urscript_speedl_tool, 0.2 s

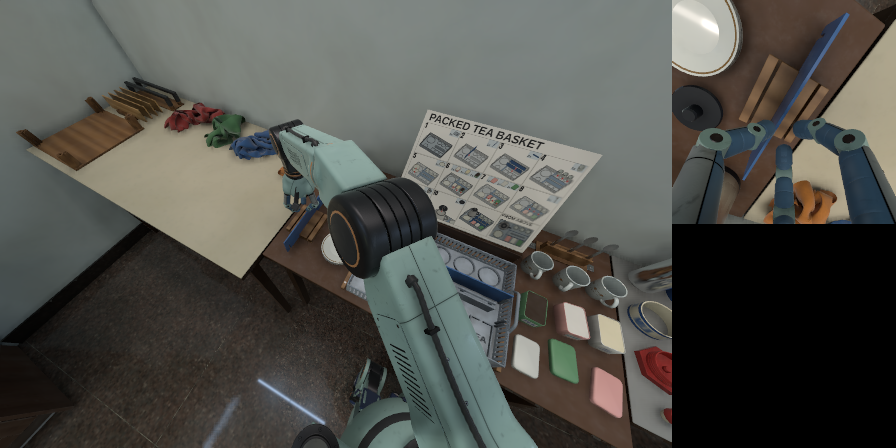R -107 582 437, 0 100 0, -88 0 48, 22, tips 0 -19 146, 16 10 146, -16 9 147. Base. Head 28 58. Camera 698, 0 85 53, 100 0 0

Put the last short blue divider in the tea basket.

speedl(in_tool([-0.005, -0.001, 0.035, 0.00, 0.00, 0.00]), a=5)
rq_move(216)
set_thumb([0.000, 0.000, 0.000])
set_index([0.000, 0.000, 0.000])
set_middle([0.000, 0.000, 0.000])
set_base([0.000, 0.000, 0.00])
set_head([0.00, 0.00])
